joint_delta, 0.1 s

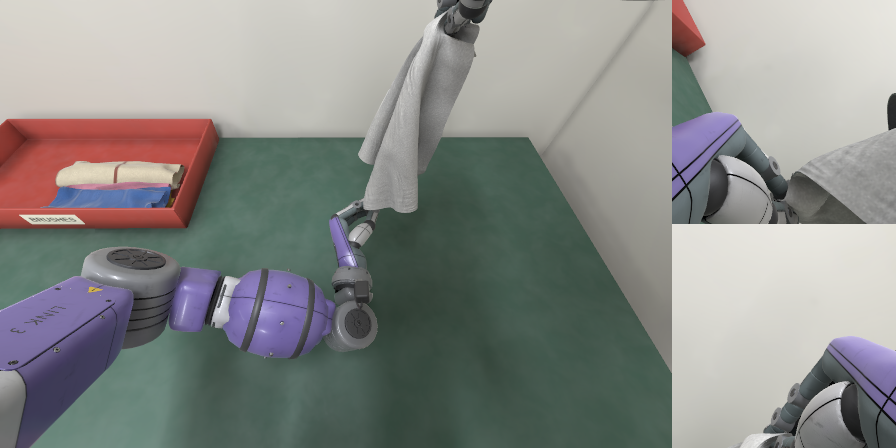R joints 140 51 -94 139 46 -86 91, 478 -113 438, 54 1 -84, 84 0 54, 0, tips 13 38 124, 22 49 125, 6 51 126, -13 47 122. L joints 69 14 -109 92 128 91 26, 486 -72 138, 73 -68 13, -68 -73 0, 0, tips 15 -46 124, 22 -53 126, 5 -44 124, -13 -47 121. Torso joints 471. Base. Head 0 54. Camera 140 0 549, 59 0 -81, 0 -100 0

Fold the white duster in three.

R495531512478545557459501t508538479i496476487m499487493r500500500 L533553471535484442522500t505464478i496525487m501508494r500499500 B500500500 E499500
